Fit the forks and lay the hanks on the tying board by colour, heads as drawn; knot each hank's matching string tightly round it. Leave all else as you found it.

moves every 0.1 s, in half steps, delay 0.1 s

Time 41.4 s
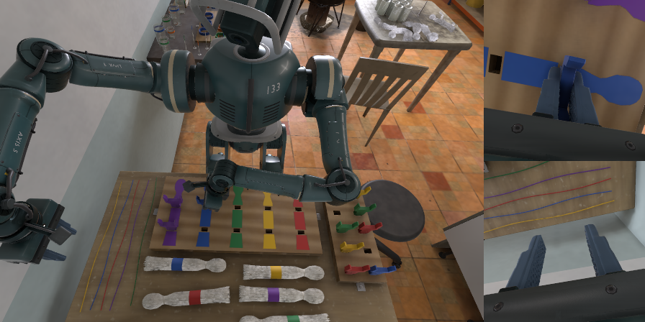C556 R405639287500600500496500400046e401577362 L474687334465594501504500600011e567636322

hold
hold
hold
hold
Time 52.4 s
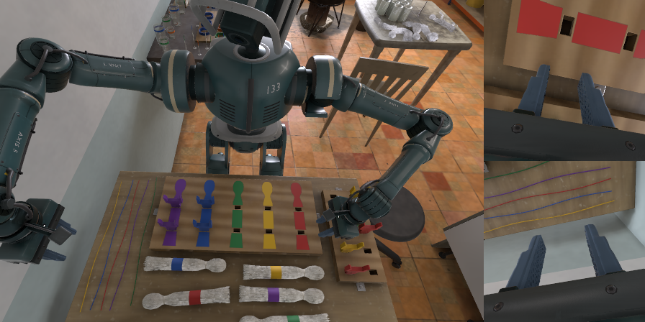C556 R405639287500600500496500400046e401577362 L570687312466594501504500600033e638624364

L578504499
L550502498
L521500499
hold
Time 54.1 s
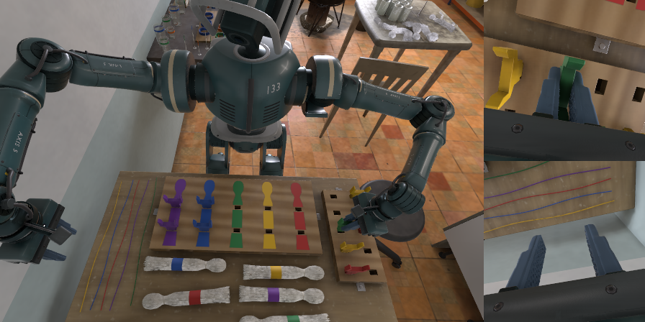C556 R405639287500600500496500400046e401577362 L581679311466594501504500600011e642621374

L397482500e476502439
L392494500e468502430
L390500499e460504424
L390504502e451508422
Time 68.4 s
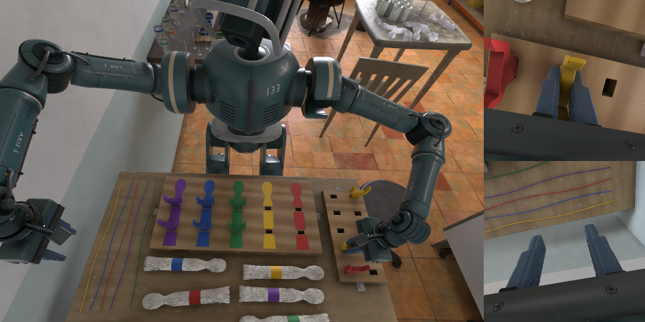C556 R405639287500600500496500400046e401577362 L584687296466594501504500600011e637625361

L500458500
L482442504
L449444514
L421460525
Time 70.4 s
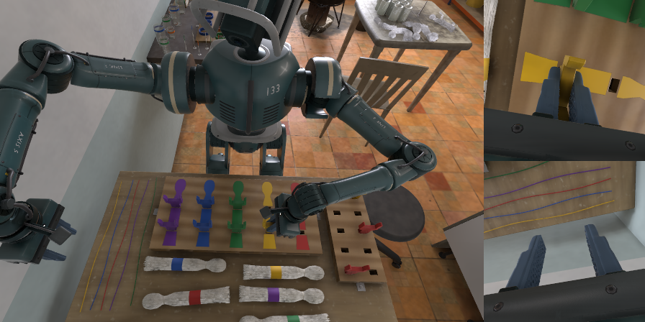C556 R405639287500600500496500400046e401577362 L525682312466594502504500600011e615627336

L500534500e496508499
L500522500
hold
hold
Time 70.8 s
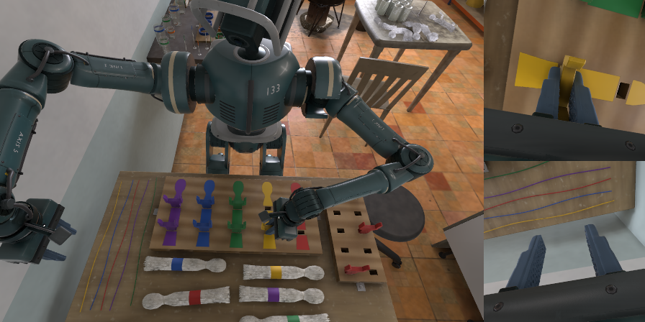C556 R405639287500600500496500400046e401577362 L525687312465594502504500600011e615629336

L500502500500498500523
hold
hold
hold
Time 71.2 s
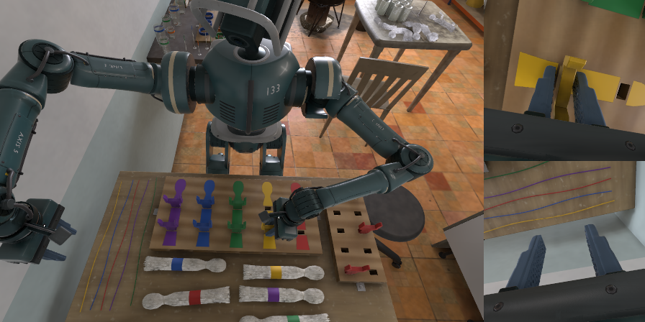C556 R405639287500600500496500400046e401577362 L525688312465594501503500600025e615629336

hold
hold
L516500502
L545498504
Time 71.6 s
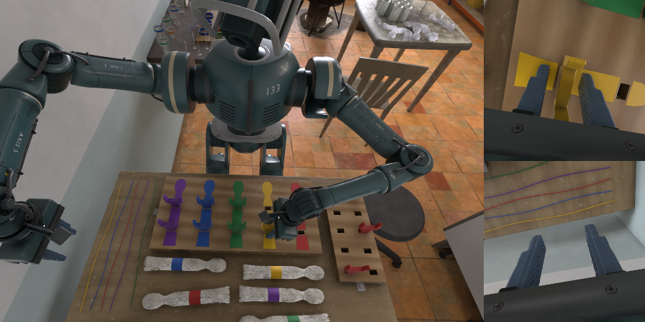C556 R405639287500600500496500400046e401577362 L525688312465594501503500600034e615629336

L574496511
L594492522
L603490533
L603488543
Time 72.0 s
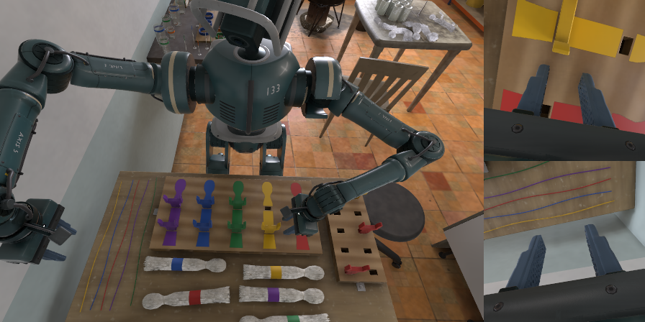C556 R405639287500600500496500400046e401577362 L542686315465594501503500600034e626628346

L600488551
L596488556
L596490558
L595492557
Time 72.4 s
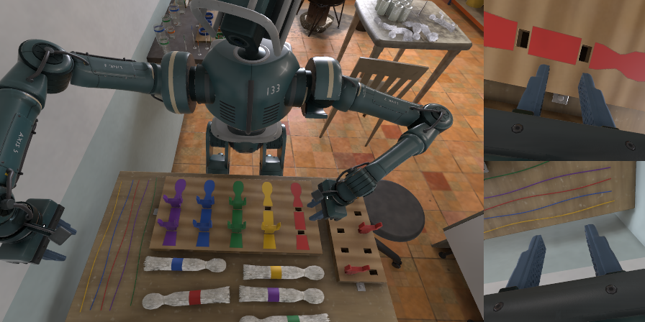C556 R405639287500600500496500400046e401577362 L563684326465594500503501600034e640624368

L599496555
L600502551
L602508545e506480608
L603514536e496486590
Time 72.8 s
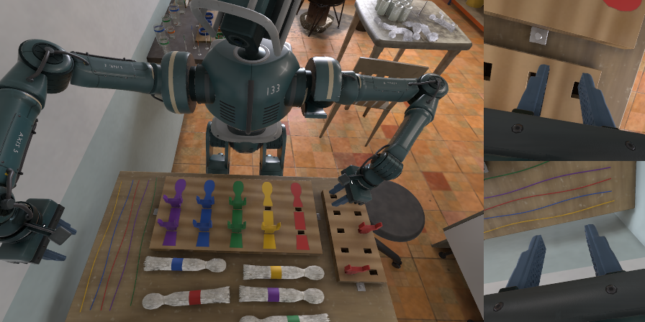C556 R405639287500600500496500400046e401577362 L584684337466594500503501600034e646618394

L593518523
L575520514
L546516505
L520506500
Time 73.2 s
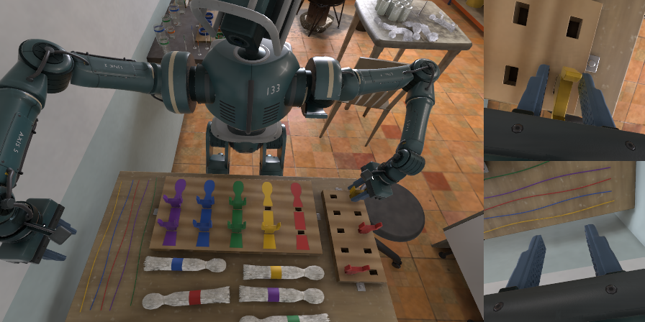C556 R405639287500600500496500400046e401577362 L602687341466594501503501600034e645615409

hold
hold
L500500500
L500500500500500500466
hold
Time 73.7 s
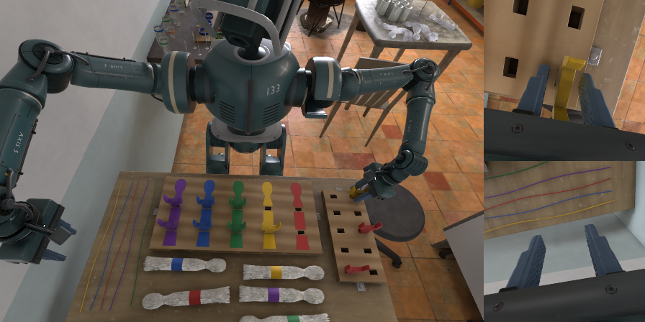C556 R405639287500600500496500400046e401577362 L604688341466594501503500600034e645615410

hold
hold
hold
hold
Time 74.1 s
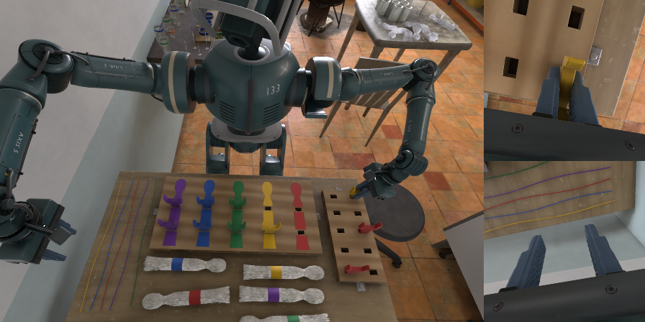C556 R405639287500600500496500400046e401577362 L604688341466594501503500600012e645615410

L500486500
L500462500
L482446497
L453446492
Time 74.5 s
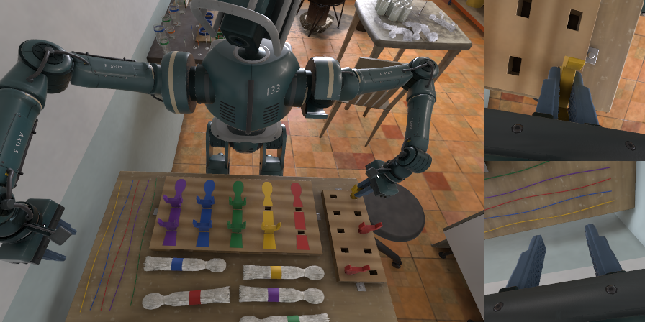C556 R405639287500600500496500400046e401577362 L604682341466594500503501600011e645614411

L427458487
L409478484
L399494484
L398502482
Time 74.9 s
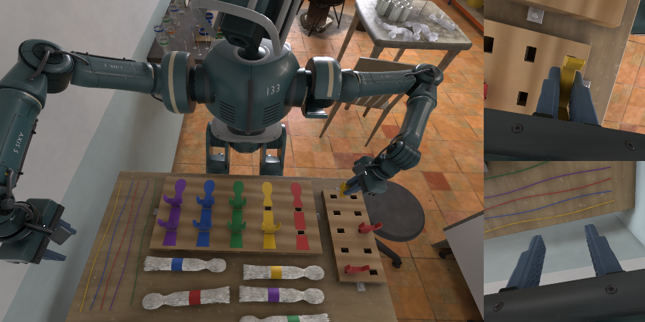C556 R405639287500600500496500400046e401577362 L587675339466594501503500600011e646616404

L399504484
L399504484
L398506485
L398508485500500500500e467518385
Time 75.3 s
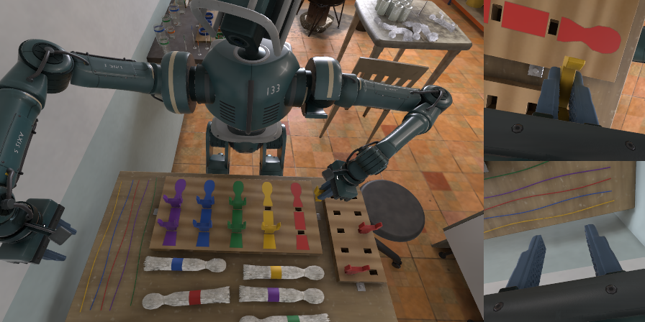C556 R405639287500600500496500400046e401577362 L566676336466594501503500600011e645620383

L397510487
L400510486
L400510489
L402508490
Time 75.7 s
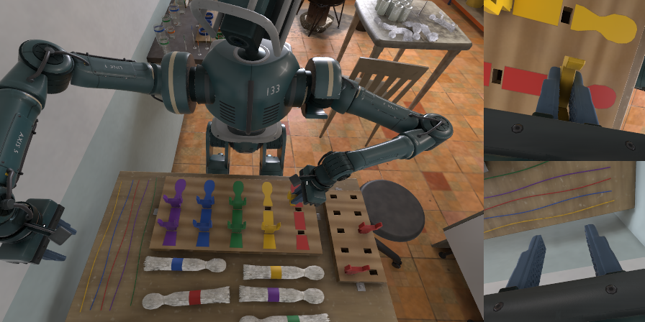C556 R405639287500600500496500400046e401577362 L544678333466594502504500600011e636624359

L413506492
L434504495
L457502500
L482500501e484496485
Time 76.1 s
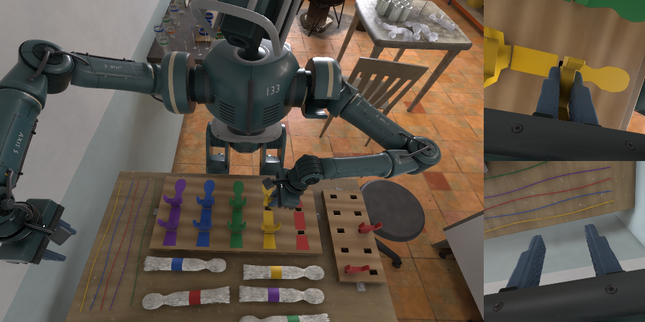C556 R405639287500600500496500400046e401577362 L527679332466594502504500600011e621628341

L497500500
hold
hold
L500518500
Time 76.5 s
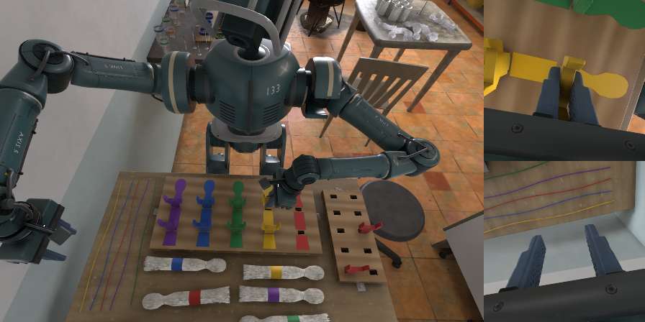C556 R405639287500600500496500400046e401577362 L526679332466594501503500600011e620627340

L500536500
L502542501498500499500
L502536501
L500522500
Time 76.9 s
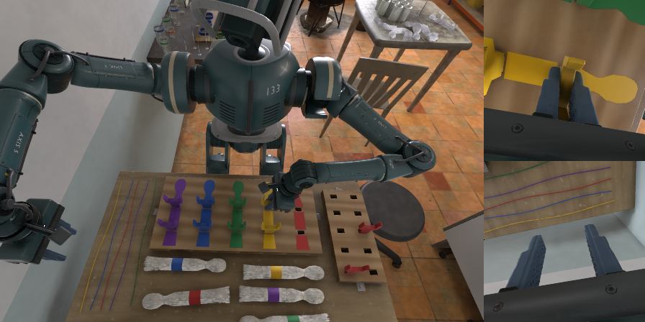C556 R405639287500600500496500400046e401577362 L526686332466594501503500600011e619630340

hold
hold
hold
L500504500500500500523
hold
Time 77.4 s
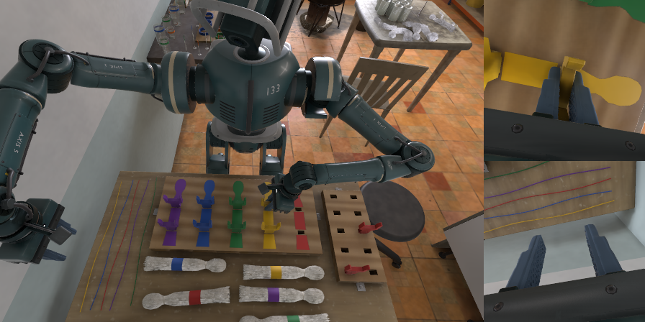C556 R405639287500600500496500400046e401577362 L526687332466594501504500600011e619632340

hold
hold
hold
hold
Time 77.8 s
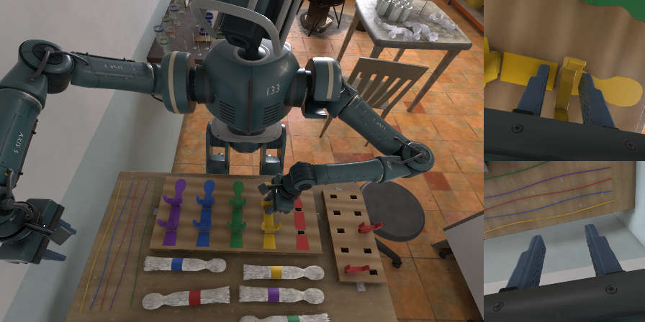C556 R405639287500600500496500400046e401577362 L526688332466594501504500600034e619632340

L517500498
L545500494
L572498485
L590496471
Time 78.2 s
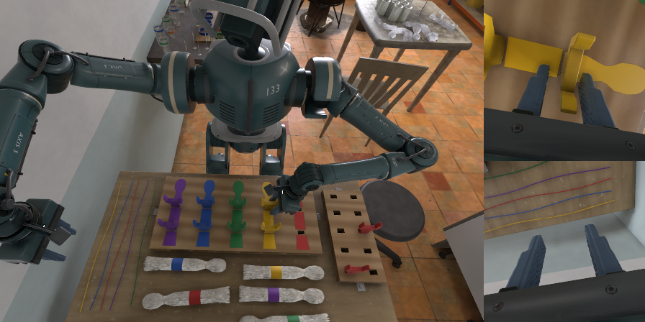C556 R405639287500600500496500400046e401577362 L532688331466594501503501600034e623631344

L592496449
L577494428
L560492412
L544492400e489490482
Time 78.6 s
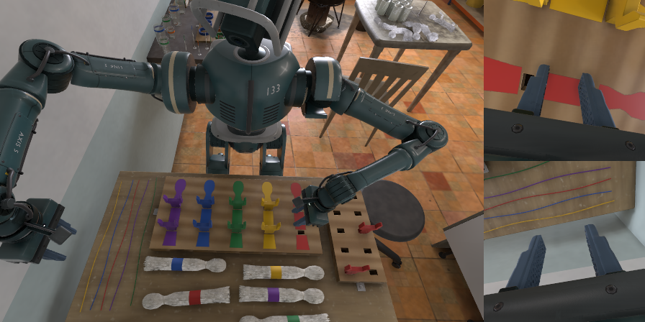C556 R405639287500600500496500400046e401577362 L550687318466594501503501600034e633628356

L536494394e477490465
L536494394501500498500e472498461
L544496400e476504469
L558502411e481504478
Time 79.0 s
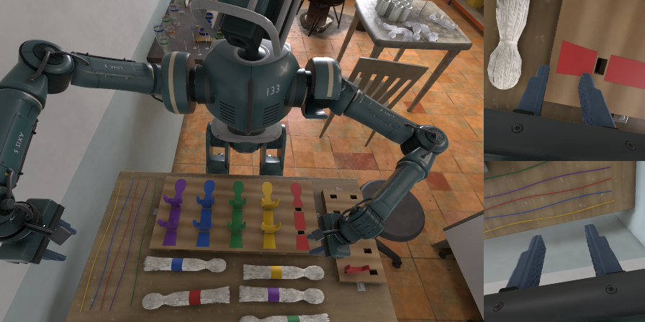C556 R405639287500600500496500400046e401578362 L558685296466594502504500600034e629626350

L576506427e493498492
L590508448
L590508468
L573508483
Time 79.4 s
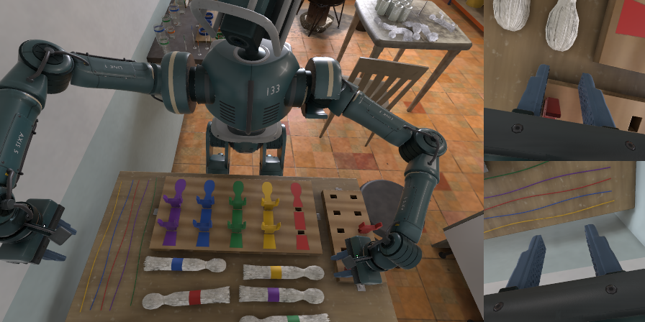C556 R405639287500600500496500400046e401577362 L575687282466594502504500600034e627626347

L546506492
L522502497
L506500499
hold
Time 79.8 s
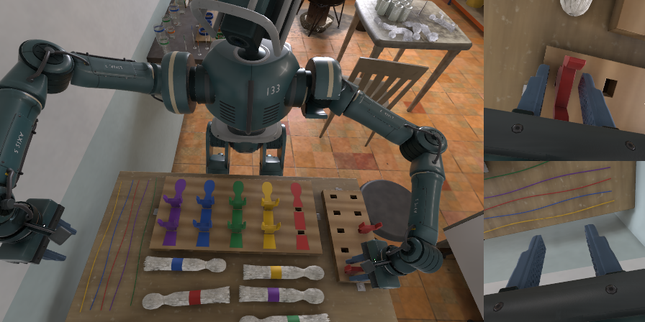C556 R405639287500600500496500400046e401577362 L583687280466594501504500600034e629627349

hold
L500500500500500500466
hold
hold
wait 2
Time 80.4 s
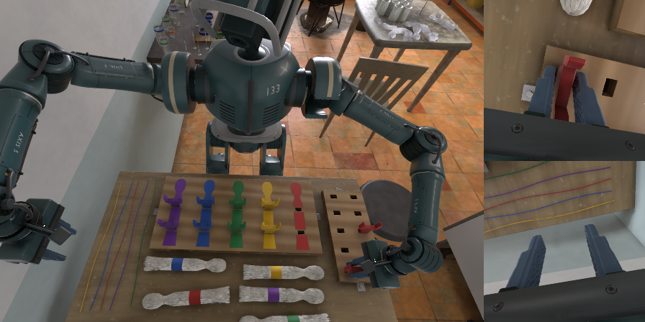C556 R405639287500600500496500400046e401577362 L583687280466594501504500600017e629627349

hold
L498486499
L498462499
L490446513
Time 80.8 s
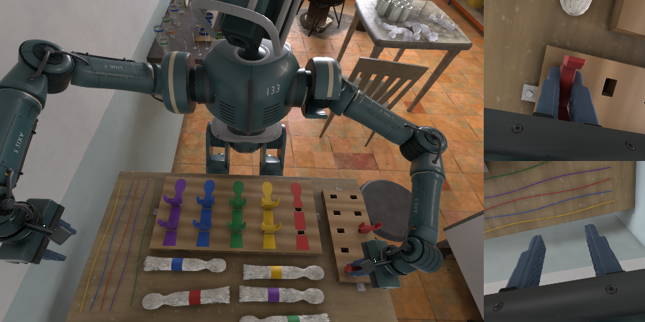C556 R405639287500600500496500400046e401577362 L583685280466594501503500600011e629626349

L476444535
L460458555
L445482572
L437502575
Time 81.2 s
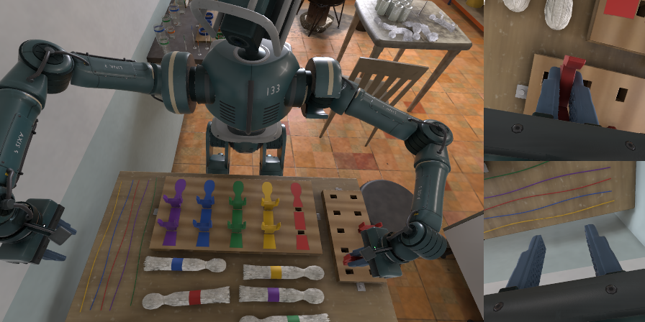C556 R405639287500600500496500400046e401577362 L578676287466594501504500600011e632623353

L433512575
L431516568
L424518563
L430514549
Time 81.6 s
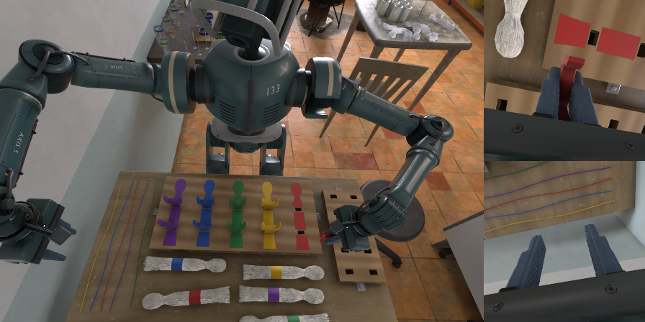C556 R405639287500600500496500400046e401577362 L564677303466594501503500600011e634624357

L441508531e487502480
L462504514e487494480
L482502504e493498490
hold
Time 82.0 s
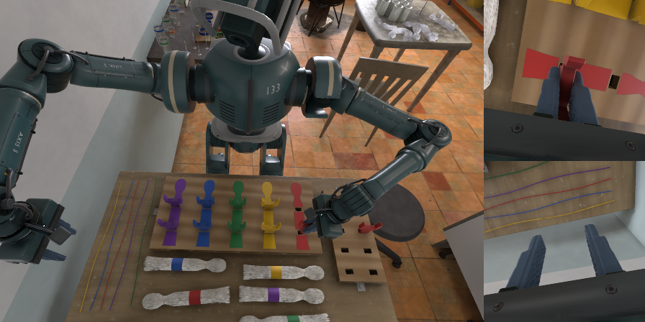C556 R405639287500600500496500400046e401577362 L552680310466594501504500600011e632624353

hold
hold
L500516500
L499534502
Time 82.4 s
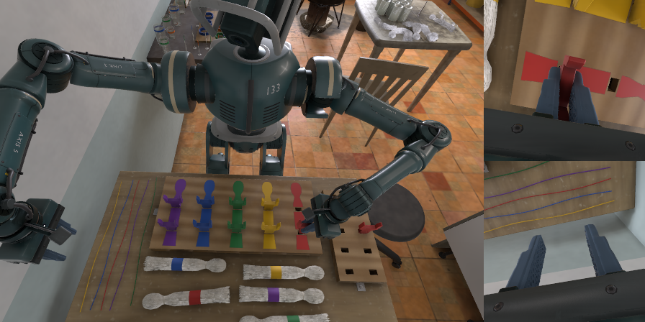C556 R405639287500600500496500400046e401577362 L551680310466594501504500600011e632624353

L499540502
L502536501
L500522500
hold
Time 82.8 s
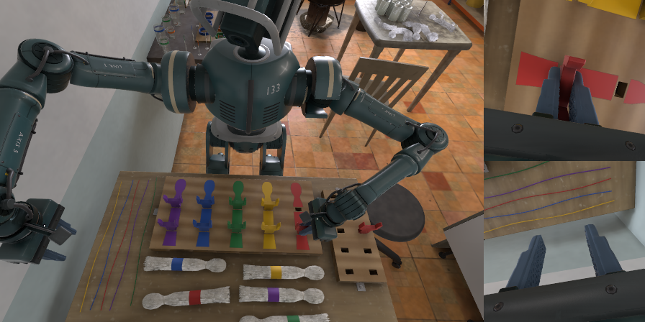C556 R405639287500600500496500400046e401577362 L551687310466594501504500600011e631627353

hold
hold
L500502500500500500523
hold
L500502500
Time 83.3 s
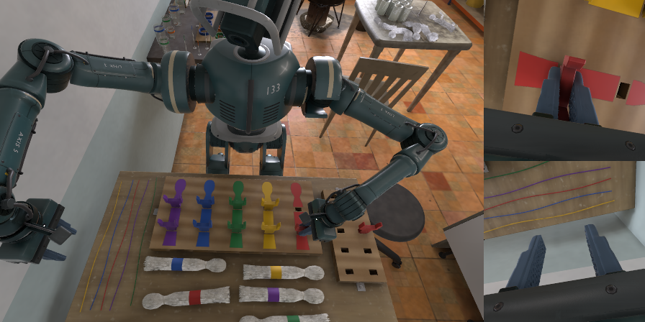C556 R405639287500600500496500400046e401577362 L551688310466594501504500600015e631627353

hold
hold
hold
L513498500
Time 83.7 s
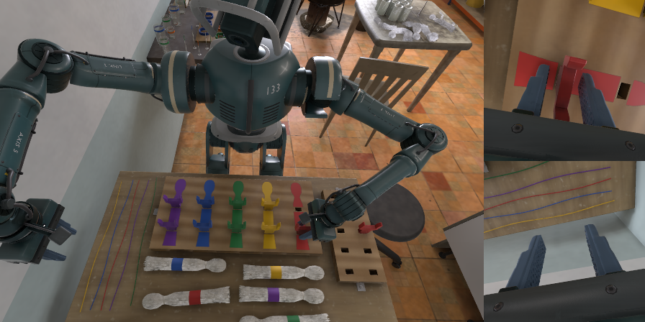C556 R405639287500600500496500400046e401577362 L551688310466594501504500600034e631627353

L536494499
L561490499
L581490499
L590492501
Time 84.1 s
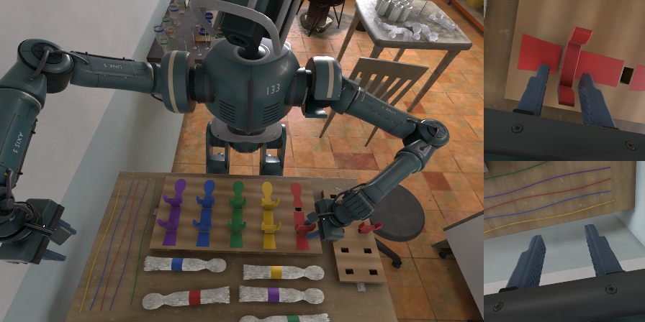C556 R405639287500600500496500400046e401577362 L558687310466594501503500600034e634626358

L594496502
L595504504500502500500
L596508506
L593508503
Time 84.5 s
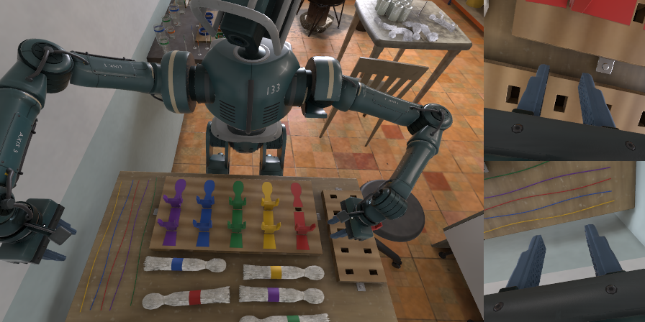C556 R405639287500600500496500400046e401577362 L578686310466594501504500600034e641624370

L590506501
L581504499
L564502499
L538502499
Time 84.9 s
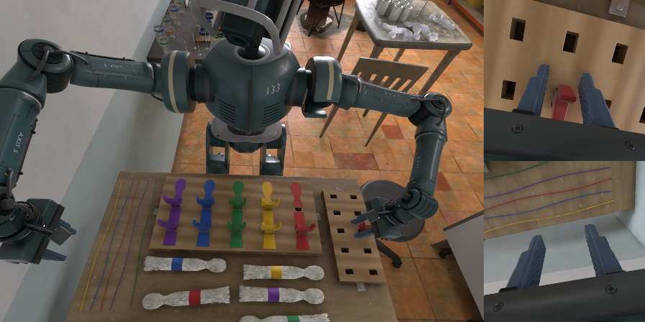C556 R405639287500600500496500400046e401577362 L597687311466594501504501600034e644622379

L516502499
hold
hold
hold
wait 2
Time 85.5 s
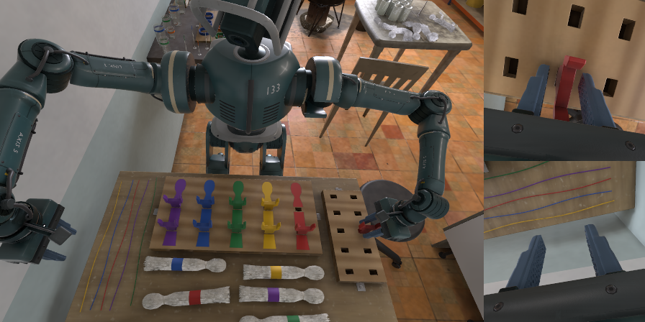C556 R405639287500600500496500400046e401577362 L602688310466594501504500600034e644622380

L498500499
hold
hold
hold
L500500500500500500466
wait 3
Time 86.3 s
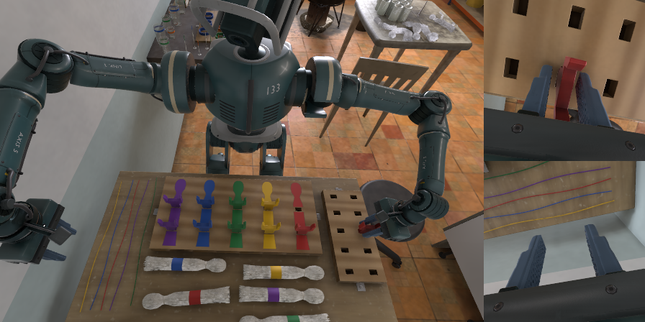C556 R405639287500600500496500400046e401577362 L602688310466594501504500600024e644622380

hold
hold
L500486500
L500462500
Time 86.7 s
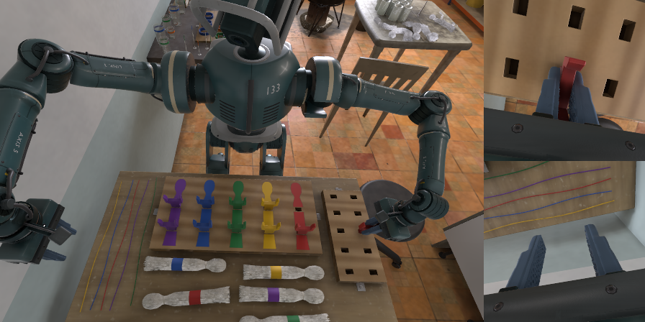C556 R405639287500600500496500400046e401577362 L602688310466594501504500600011e644622380

L485446506
L462444516
L441458528
L422480536
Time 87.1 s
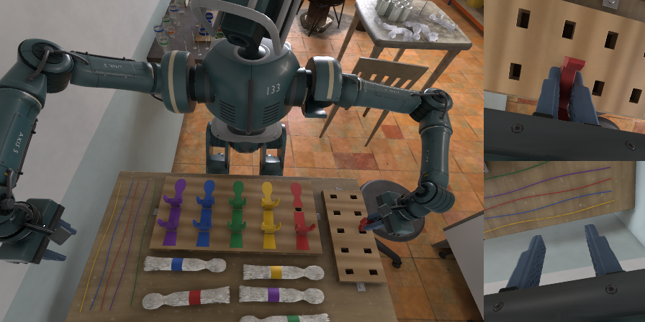C556 R405639287500600500496500400046e401577362 L599678312466594501504501600011e644620381

L411498540
L408506541
L408510538
L408514538e492506464
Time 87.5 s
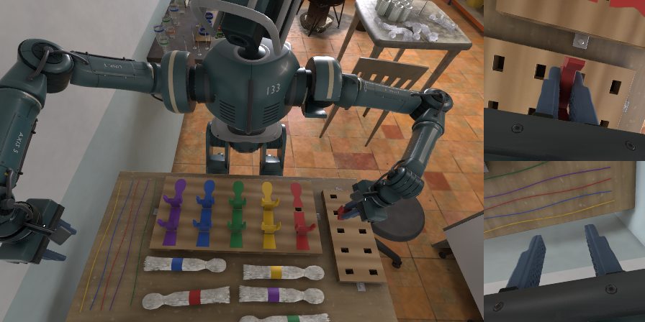C556 R405639287500600500496500400046e401577362 L581676320467594501504500600011e644620380

L408514535e488506456
L410510529e484510448
L422510523e480510444
L438508515e481512453
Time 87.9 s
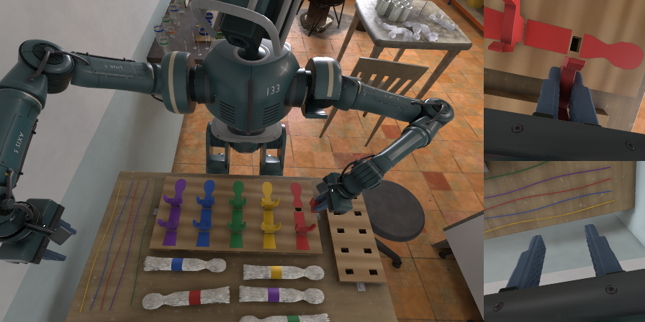C556 R405639287500600500496500400046e401577362 L561679328466594501504500600011e641622371

L460502507e485506466
L482500504e494500485
Le498502499
hold
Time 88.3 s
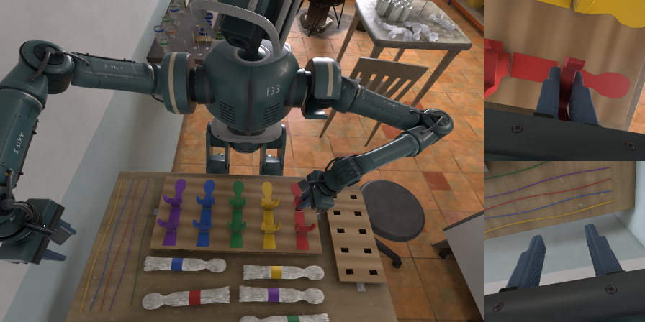C556 R405639287500600500496500400046e401578362 L552680330466594501504500600011e638624363

hold
hold
hold
hold
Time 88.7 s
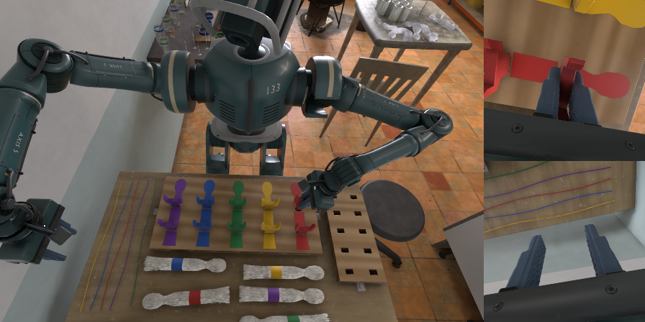C556 R405639287500600500496500400046e401577362 L552680330466594501504500600011e638624363

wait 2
L500518503
L502534504
L500540503
L500534500
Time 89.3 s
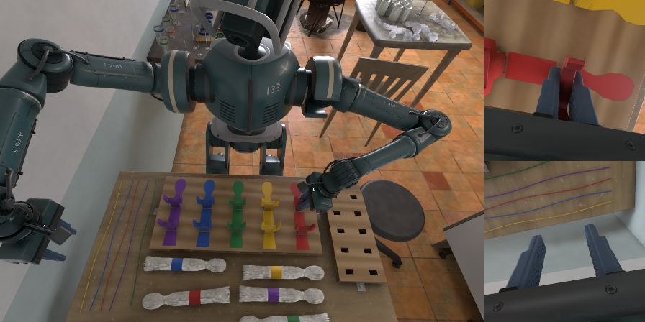C556 R405639287500600500496500400046e401577362 L552684331466594501504500600011e638625364

L500522500
hold
hold
hold
L500504500500500500534
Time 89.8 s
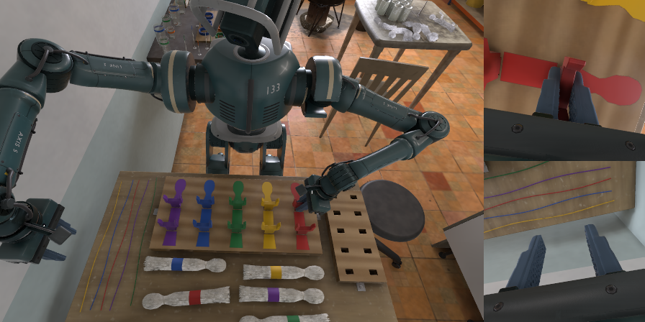C556 R405639287500600500496500400046e401577362 L552688331466594501504500600011e638627363

hold
L500502500
hold
hold
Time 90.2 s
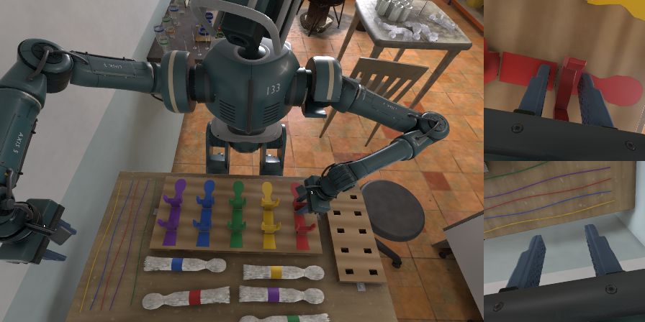C556 R405639287500600500496500400046e401577362 L552688331466594501504500600037e638627363

hold
L500484500
L500454500
L497426490501500496500
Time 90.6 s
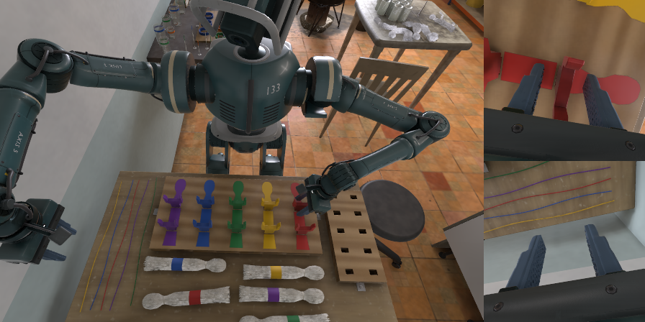C556 R405639287500600500496500400046e401577362 L552686331466594501504500600045e638626364

L491408478500498490500
L480414454499498484500e462470431
L467440427501498483500e445470410
L460472407501500483500
